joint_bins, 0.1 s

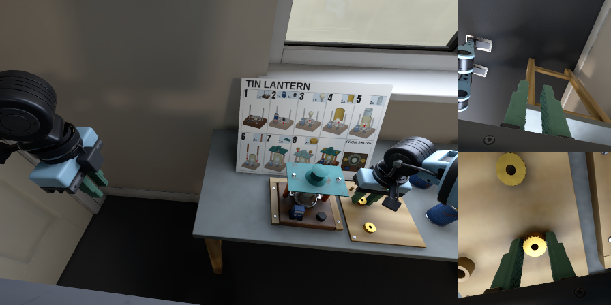R joints 104 53 -100 88 -99 67 -140, 527 -353 22, 1 0 -100, 5 100 0, 29. L joints 138 69 -112 130 92 -83 -26, 391 304 206, 0 1 -100, 100 7 0, 17. Torso joints 383. Base. Head 6 50. Camera 199 8 582, 64 7 -77, 11 -99 0

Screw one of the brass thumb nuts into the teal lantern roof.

128 128 128 128 128 128 128 43 128 128 128 128 128 128 128 39 128 128 128 128 128 128
